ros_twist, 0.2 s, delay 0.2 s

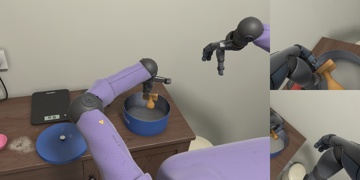R 563 -122 318, 0 0 -100, 100 0 0, 83, tips 17 -11 104, 26 92 107, 7 92 107. L 667 81 143, 1 0 -100, -95 30 -1, 12, tips 17 -25 105, 26 -52 106, 7 -52 106. Camera -134 405 784, 76 -26 -59, -27 -96 6

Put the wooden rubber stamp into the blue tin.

right_twist: {linear: {x: 0.000, y: 0.000, z: 0.000}, angular: {x: 0.00, y: 0.00, z: 0.00}}
right_gripper: {position: 0.083}
right_thumb: {thumb_x: 0.000, thumb_y: 0.000, thumb_z: 0.000}
right_index: {index_x: 0.000, index_y: 0.000, index_z: 0.000}
right_middle: {middle_x: 0.000, middle_y: 0.000, middle_z: 0.000}
left_twist: {linear: {x: 0.000, y: 0.000, z: 0.000}, angular: {x: 0.00, y: 0.00, z: 0.00}}
left_gripper: {position: 0.000}
left_thumb: {thumb_x: 0.000, thumb_y: 0.000, thumb_z: 0.000}
left_index: {index_x: 0.000, index_y: 0.000, index_z: 0.000}
left_middle: {middle_x: 0.000, middle_y: 0.000, middle_z: 0.000}
